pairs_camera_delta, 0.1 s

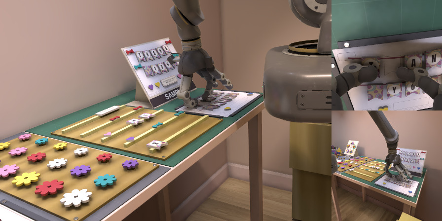R 110 -27 1114, 17 91 38, 68 -39 62, 28, tips 0 -26 156, 30 125 157, 0 25 160, -30 124 157. Camera 321, -9 -95 -30

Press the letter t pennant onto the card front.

position x=-2 y=-11 z=-4 rotation rx=+0.4 ry=+0.3 rz=-0.4 grip=+2 thumb thumb_x=+0 thumb_y=-3 thumb_z=+3 index index_x=+0 index_y=+0 index_z=+0 middle middle_x=+0 middle_y=+0 middle_z=+0 ring ring_x=+0 ring_y=+0 ring_z=+0
